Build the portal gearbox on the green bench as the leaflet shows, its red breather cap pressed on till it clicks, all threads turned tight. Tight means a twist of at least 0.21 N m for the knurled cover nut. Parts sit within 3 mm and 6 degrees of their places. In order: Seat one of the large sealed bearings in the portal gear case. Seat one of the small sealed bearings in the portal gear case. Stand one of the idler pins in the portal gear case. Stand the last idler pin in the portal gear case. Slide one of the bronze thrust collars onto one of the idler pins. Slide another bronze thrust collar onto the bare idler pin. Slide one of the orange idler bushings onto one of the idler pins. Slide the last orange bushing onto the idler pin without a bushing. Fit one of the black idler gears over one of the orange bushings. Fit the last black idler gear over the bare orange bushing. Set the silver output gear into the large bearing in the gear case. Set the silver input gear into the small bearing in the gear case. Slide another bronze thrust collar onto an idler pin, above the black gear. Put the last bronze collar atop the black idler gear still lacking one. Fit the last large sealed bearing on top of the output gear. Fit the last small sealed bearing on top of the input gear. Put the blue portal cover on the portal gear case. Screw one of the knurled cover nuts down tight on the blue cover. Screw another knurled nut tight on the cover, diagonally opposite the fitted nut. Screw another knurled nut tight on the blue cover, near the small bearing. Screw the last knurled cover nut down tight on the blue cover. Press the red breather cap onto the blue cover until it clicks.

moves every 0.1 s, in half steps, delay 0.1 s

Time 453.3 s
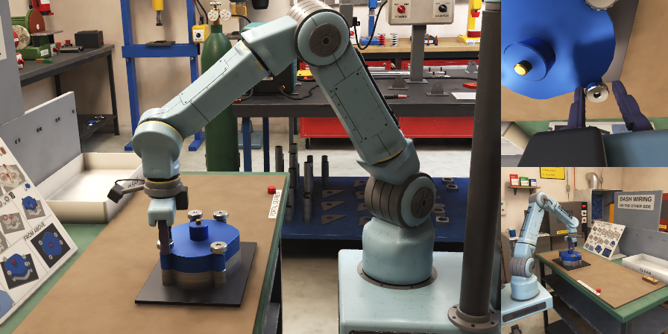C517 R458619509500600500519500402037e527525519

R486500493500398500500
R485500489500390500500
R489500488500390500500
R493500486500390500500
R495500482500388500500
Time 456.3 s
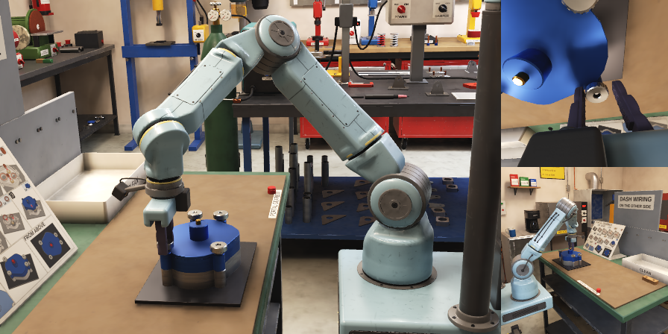C517 R459619509500600500497500400037e509537566

R502500498500500500500
hold
hold
R504502500500528500500e515482477
R510502498500570500500e534462450
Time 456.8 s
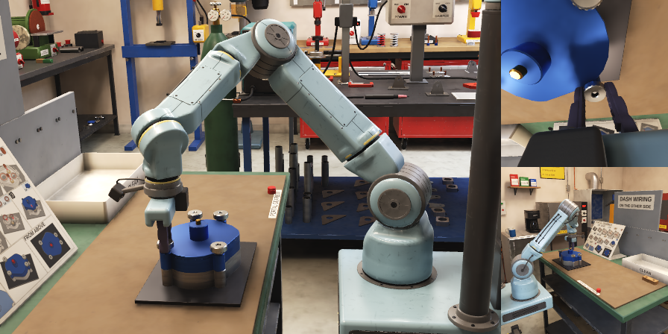C517 R459619509500600500495500400027e509535565

R512502495500596500500e536462450
R512502495498602500500
R510502494498606500500
R508500492500606500500
R508500490500608500500
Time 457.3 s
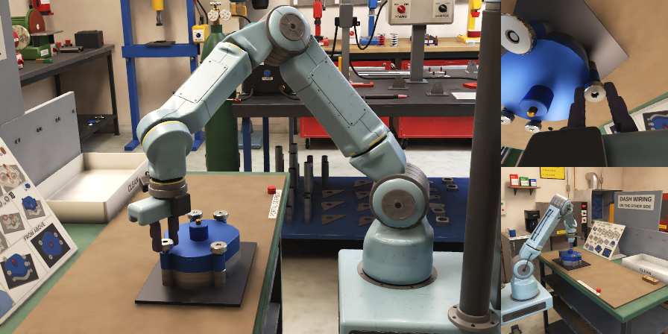C517 R462619507500600500419500442027e516528553

R504500490498606500500
R501500488498608500500
R499500488500610500500
R498500490500608498500
R496500490498608500500
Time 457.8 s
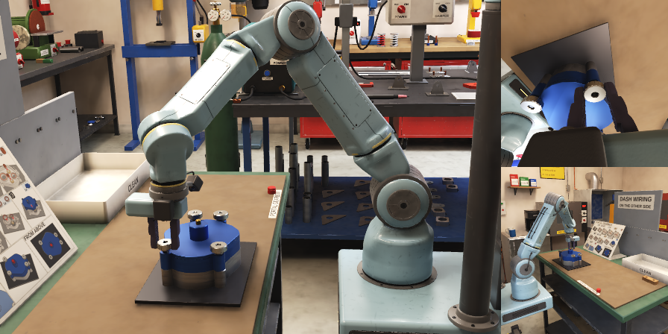C517 R462619504500600500408500539027e519526544

R494500492498610500500
R492500494498610498500
R492500496500612498500
R492500498500612498500
R492500500498612498500
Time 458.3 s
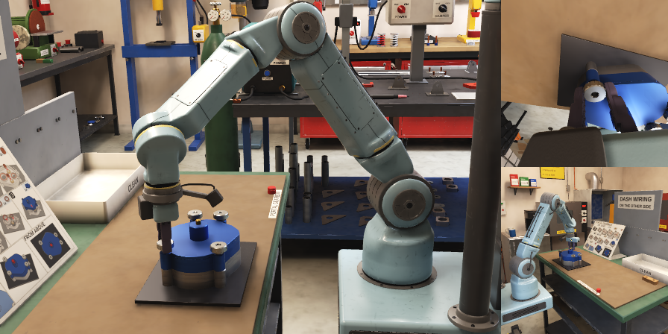C517 R459619502500600501488499599027e520526536

R492500502498612498500
R492500506498612498500e501502484
R494500508498612498500
R496500510498614500500
R498502510498612500500
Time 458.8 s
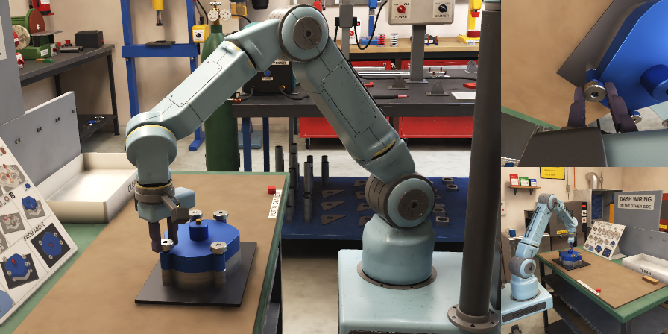C517 R456619503500600500582500558027e521526530

R501502512498612500500
R503502512498614500500
R505502512498612500500
R508502510498612500500
R510502510498612500500
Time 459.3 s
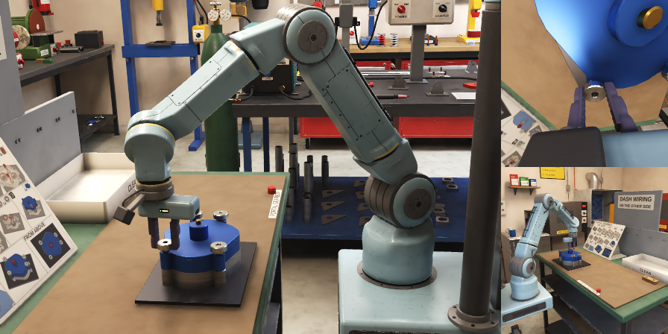C517 R456619507500600500590500456027e525526524

R512502507498612500500
R512502505498612498500
R514502503498612498500
R512502501498588500500
R506502500500542500500e506498496
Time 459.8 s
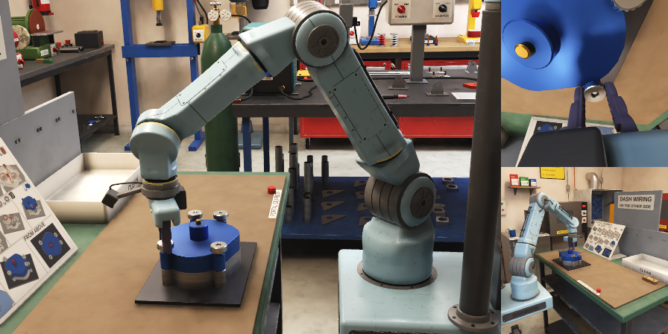C517 R459619509500600500508500400027e529526517

hold
hold
hold
R502500500500500500510
hold
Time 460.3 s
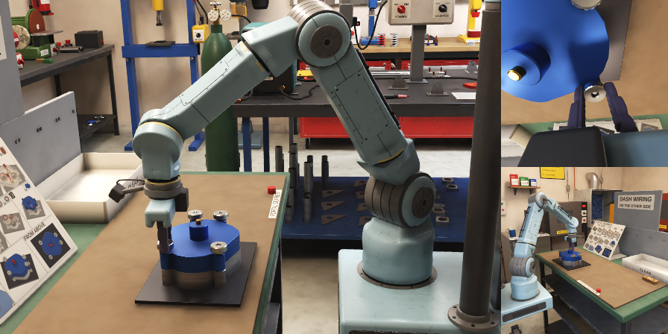C517 R459619509499600500497500400027e529525517

hold
hold
R498500500
R498500504
R496500506500480500500e498504492
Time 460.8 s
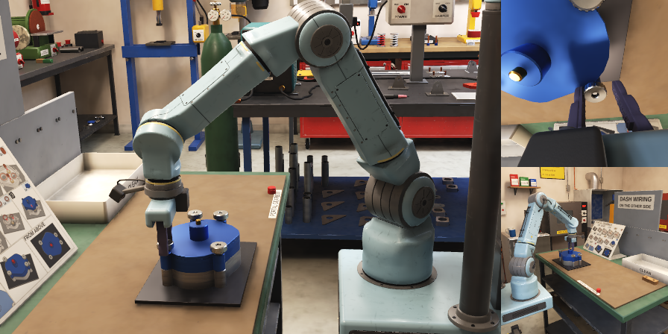C517 R459619509499600500497500400037e529525517

R492500502500446500500
R488500499500422500500
R486500499500408500500
R486500493502396500500
R487500487502388500500
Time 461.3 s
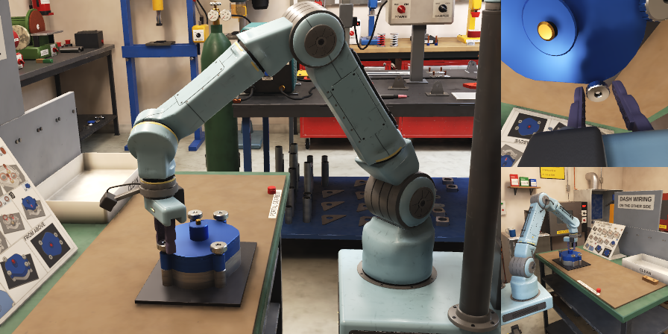C517 R456619509500600500566500425037e526526521

R491500486500388500500
R493500484500388500500
R497500482502386500500
R501500482502384500500
R505500484500382500500
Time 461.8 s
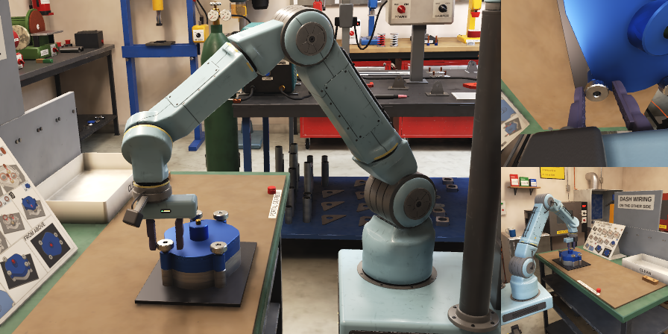C517 R455619504500600500597500522037e522527526

R507500486500382500500
R511500487500382500500
R516500489502382500500
R516500493502384500500
R516500495500388500500
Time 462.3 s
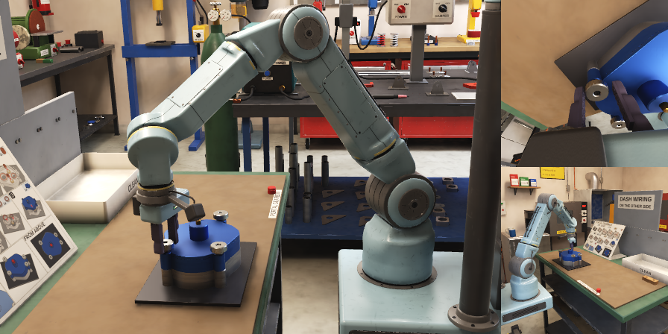C517 R458619501500600500522499598037e521526532

R516500501500390500500
R516500503500388500500e498496534
R516500507500388500500e498498536
R515500511500388500500e500498534
R511500514502390502500e500500532
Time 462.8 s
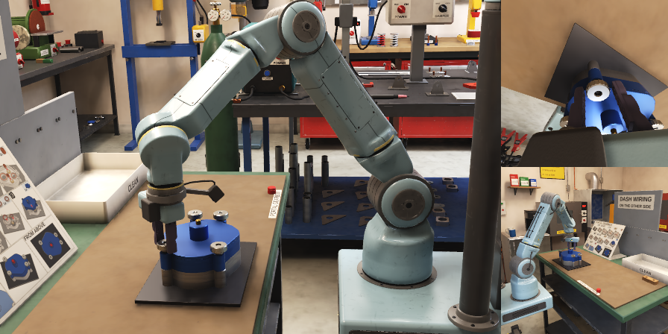C517 R462619502500600500425500567037e520525541

R507500514500394502500
R505502516500394500500
R503502518502392500500
R499500516502396500500
R495498514500398500500
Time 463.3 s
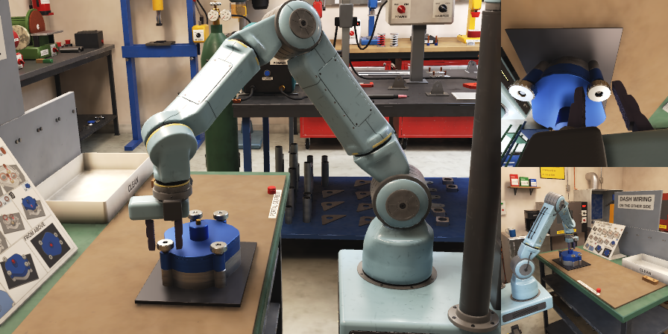C517 R463619507500600501404500473037e519526550

R493500514500396500500
R489502513500398500500
R486500509500396500500
R486500505502398500500
R486500501502404500500e468530540
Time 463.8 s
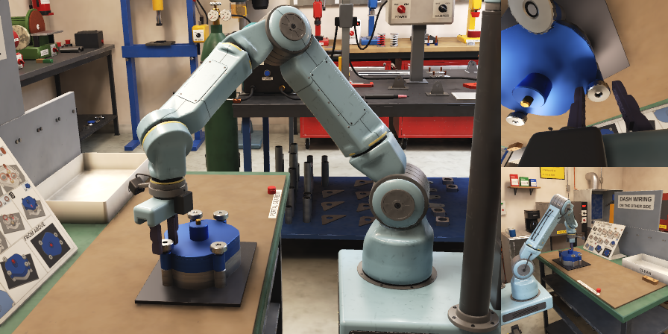C517 R460619509499600500470500405037e514530558

R490500498500438500500e472528537
R494500498500478500463
hold
hold
hold
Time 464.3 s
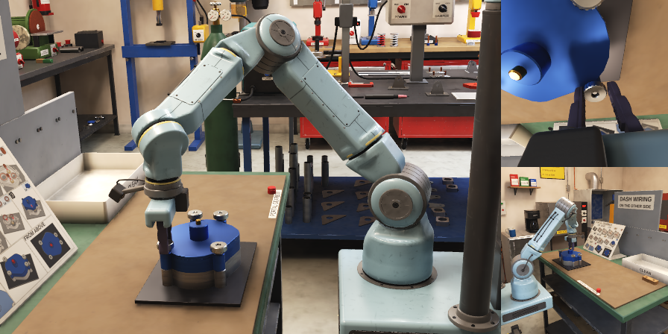C517 R459619509500600500498500400027e510534563

hold
hold
R502502500500506500500
R506502500498540500500
R510502498498578500500
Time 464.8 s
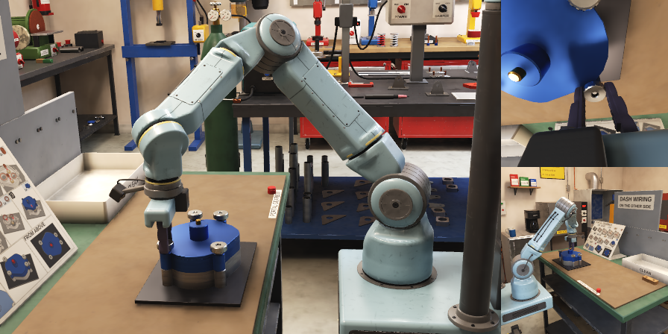C517 R460619509499600500485500401027e511533562

R512502495500598500500
R510502494498604498500
R510502494498602500500
R508500492500606500500
R506500490500606500500
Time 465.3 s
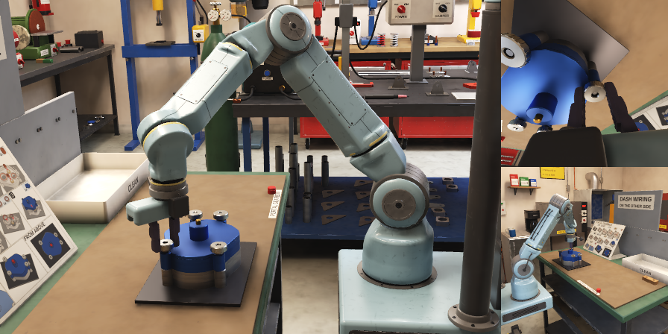C517 R462619507500600500411500455027e516528554

R504500490500608500500
R501500488498608500500
R499500488498610500500
R498500490500608500500e503498474
R496500492500610498500e503500476
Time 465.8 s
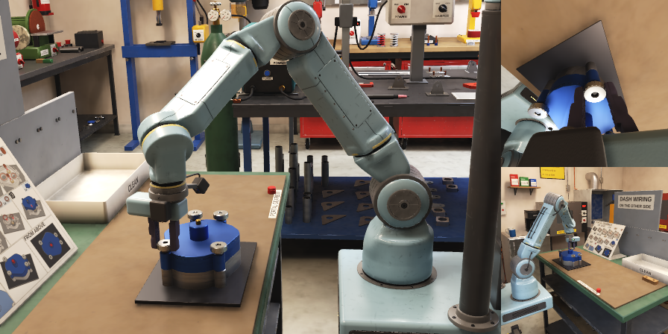C517 R462619503499600500416499554027e519526545

R494500492498610498500
R492500494498612498500
R490500496498612498500
R490500498500614498500
R490500502498614498500
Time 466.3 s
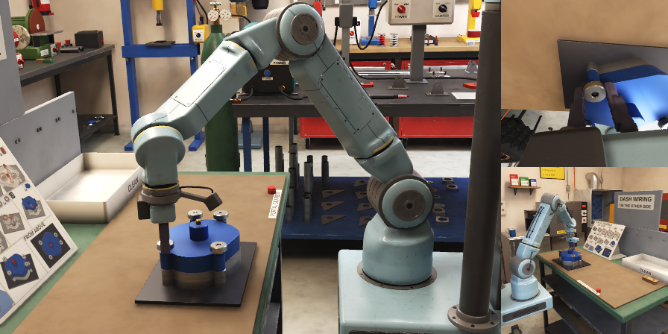C517 R458619502500600500506500600027e520526537

R492500504498612498500
R492500506498612500500
R494500508498614500500
R496500510498614498500
R498500510498612498500
